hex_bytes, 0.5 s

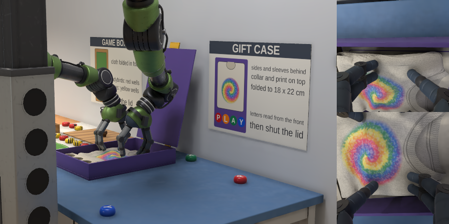R -116 404 1702, -20 98 2, 82 15 56, 50, tips 0 -34 146, 12 33 147, -12 33 147. L -195 407 1800, -8 98 -17, 84 16 51, 50, tips 0 34 145, 12 -33 147, -12 -33 146. Base. Camera 454, 0 16 99, 100 0 0

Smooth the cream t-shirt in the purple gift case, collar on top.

7F880285780080080099D8008008008008008008008008008038078538008008009A9800800800800800800800800800800800800
